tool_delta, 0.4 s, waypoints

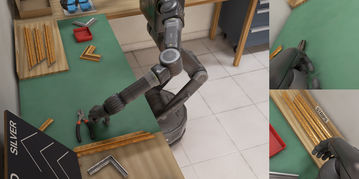R -409 967 1811, 0 100 0, -73 0 -68, 60, tips 15 9 124, 21 84 126, 4 84 125, -13 85 121, -28 87 109. L -162 1109 953, 0 100 0, 85 0 -53, 8, tips 18 -30 106, 18 -64 107, 6 -43 74, -10 -40 66, -21 -39 59. Base. Camera 1109, 0 69 73, 100 0 0

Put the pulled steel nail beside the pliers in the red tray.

R500500500t500499500i500500500m500500500r500500500 L501499506500500500501t500500500i500500501m499500500r500500500l500500500 B500500500
